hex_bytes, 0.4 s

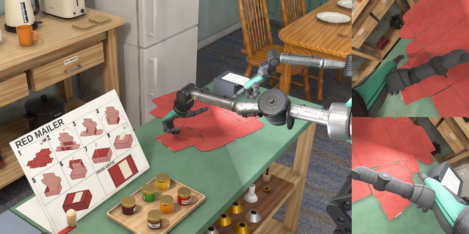R 352 962 1774, 22 97 -10, -89 24 37, 73, tips 122 1 33, 27 146 94, 5 33 82, -9 30 77, -19 32 86. L 28 961 1495, 16 97 -19, 61 -25 -76, 72, tips 122 -1 31, 26 -144 97, 6 -33 83, -9 -30 78, -19 -32 73. Base. Camera 1805, 1 50 86, 100 -1 0

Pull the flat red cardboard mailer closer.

7E980E82E8097F97FF3E38008008008027F97F28008008008008008008028057E37FE7FD8068008008003E0800800800800800800800800800800800800800800800800800800
